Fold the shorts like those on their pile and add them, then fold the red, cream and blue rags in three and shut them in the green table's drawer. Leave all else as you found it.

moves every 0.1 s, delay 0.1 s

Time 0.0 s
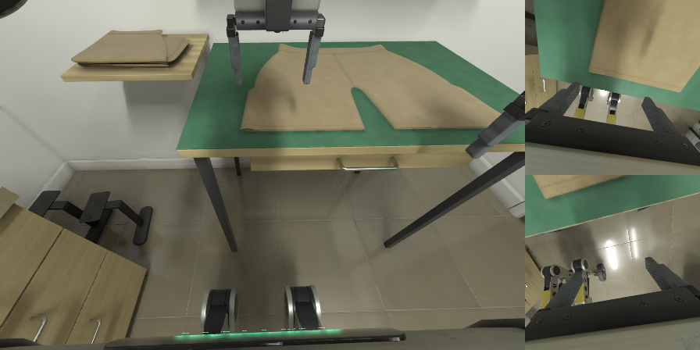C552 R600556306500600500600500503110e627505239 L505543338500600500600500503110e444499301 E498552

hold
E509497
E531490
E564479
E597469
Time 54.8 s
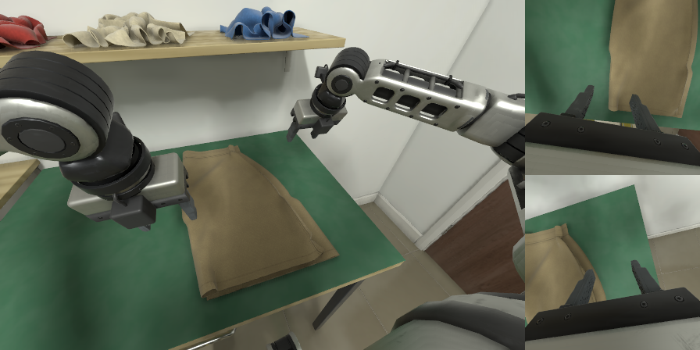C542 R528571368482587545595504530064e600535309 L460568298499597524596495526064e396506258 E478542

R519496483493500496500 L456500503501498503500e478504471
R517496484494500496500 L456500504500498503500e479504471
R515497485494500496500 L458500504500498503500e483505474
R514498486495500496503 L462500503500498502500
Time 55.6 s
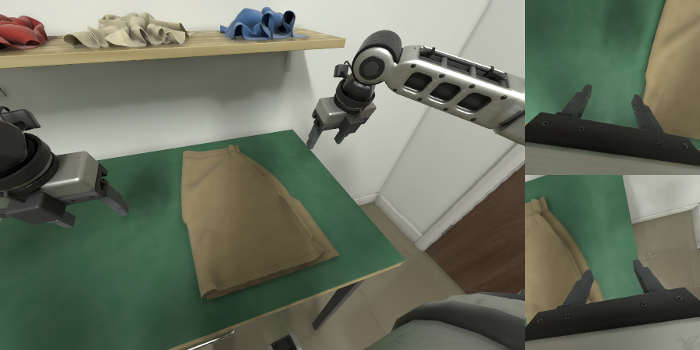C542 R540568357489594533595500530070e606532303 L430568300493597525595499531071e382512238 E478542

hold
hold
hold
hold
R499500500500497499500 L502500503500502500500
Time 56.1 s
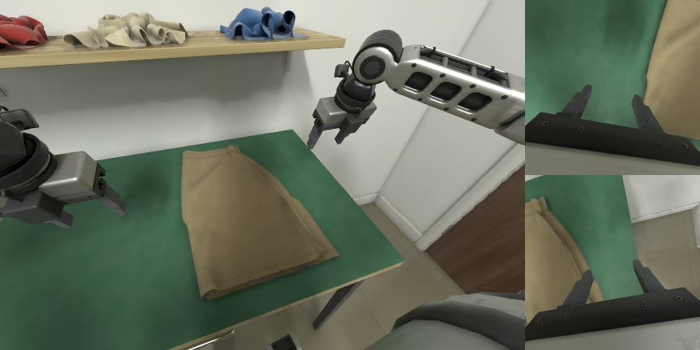C542 R540568357489594532595500530070e606532303 L430568300492597525595500531071e381512237 E478542

R497500499499494499500 L503500505500505500497
R494501498499490500500 L505501508499509500500
R492501498499487500497 L507501510499512499500
R491502498498485499500 L509502511499514499500
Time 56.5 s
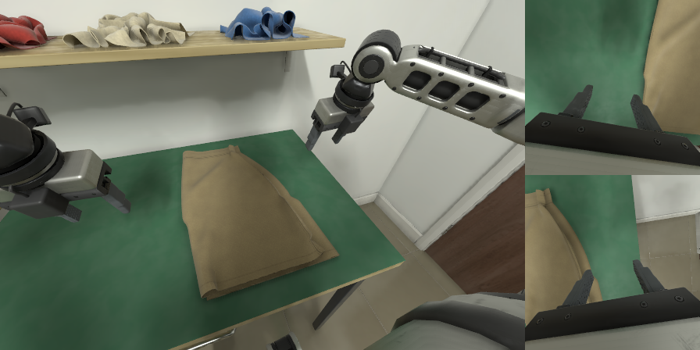C542 R538569357487594530591500540069e606533304 L431568303494597525598500521068e382512239 E478542

R490503498498484499500e497498504 L509503512499515500500
R489504497498483499500 L509504512499516500500
R489504497499483499500 L509504512499516499497
R489505496499483499500 L509505512498515499500
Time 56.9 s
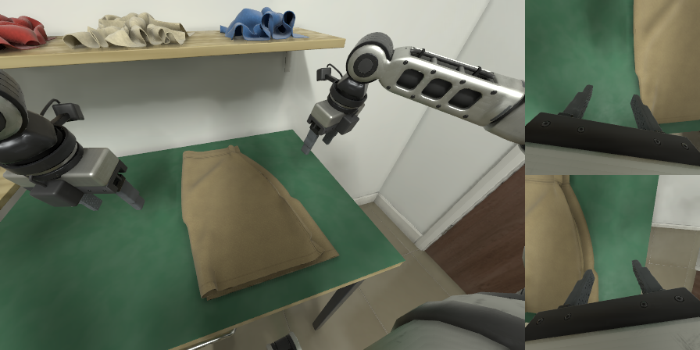C542 R534570355481595524579500561067e604532305 L435570308501597523600500499066e384513243 E478542

R490505497498483499497 L509505512498515500500
R490506496498483499500 L509506511499516500500e506501511
R490506496498483499500 L509507510499516499500
R490507496498483500500 L508507510499516499500
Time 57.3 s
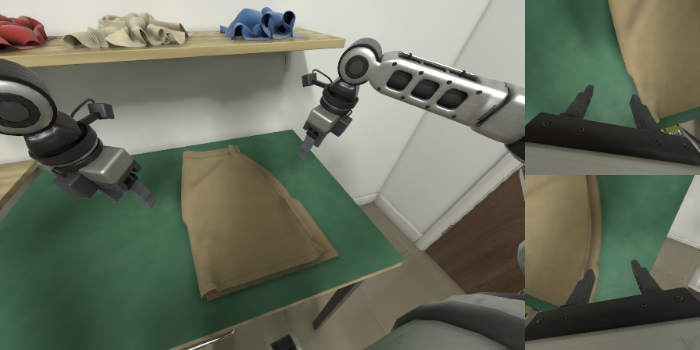C542 R530572354478596516561501579064e602533307 L439572313506598520597499476065e386515248 E478542

R490508496498483500500 L509507510499516499497
R490508496498483499500 L509508510499516500500
R490508496499483499497 L508508509499515500500
R490509496499483499500 L508509509498515500500
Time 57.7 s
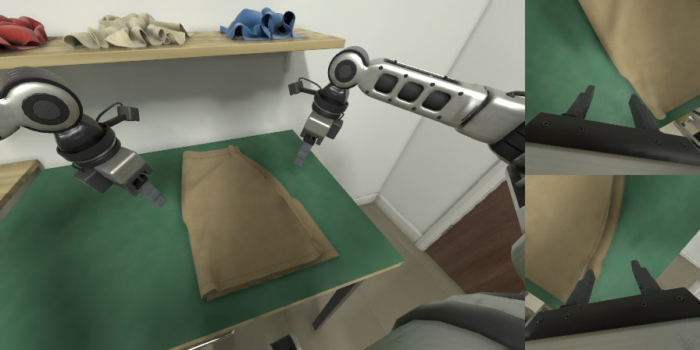C542 R525576352476597507539503592064e599535310 L443575317512598516589497454062e388517253 E478542

R490509495498483499497 L508508509498516499500
R491509495498483499500 L509509508499516499500
R491509496498483499500 L508509508499515499497
R491509496499483499500 L508510508500515500500
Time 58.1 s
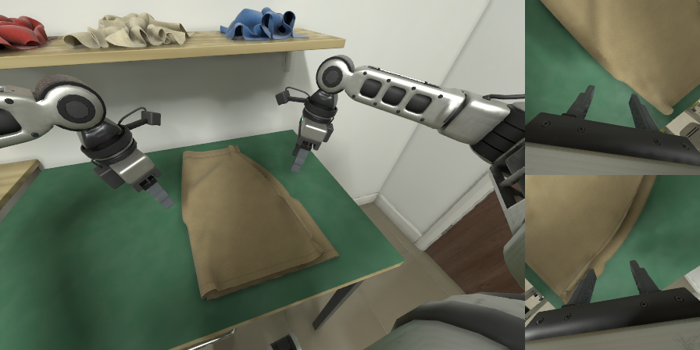C542 R521580350476597499515505599060e595537313 L446579320516598511576495435062e392521258 E478542

R490510496500483500500 L507510508500516501496e509503510
R490511496502483500497e494501504 L507512508501516501500
R490513496503483500500 L508513508502516501500
R490514496504483500500 L507515507502515501500
